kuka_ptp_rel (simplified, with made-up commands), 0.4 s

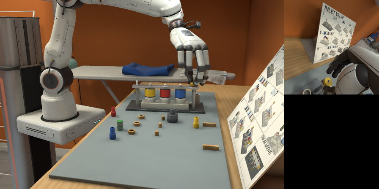R joints -22 9 96 -64 71 60, 659 101 128, 8 -7 -99, 76 -64 11, 36, tips 22 38 177, 34 95 178, 9 95 178, -14 57 93, -31 55 85. Torso joints 368. Base. Camera 957 -792 320, -48 84 -26, 87 50 -1

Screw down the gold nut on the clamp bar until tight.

PTP_REL {A1 -0.06, A2 -0.09, A3 0.70, A4 -0.10, A5 -0.49, A6 0.71}
GRIP(32.6)
SET_thumb({thumb_x 0.0, thumb_y 3.7, thumb_z 0.1})
SET_index({index_x 0.0, index_y -3.0, index_z 0.0})
SET_middle({middle_x 0.0, middle_y -1.9, middle_z 0.0})
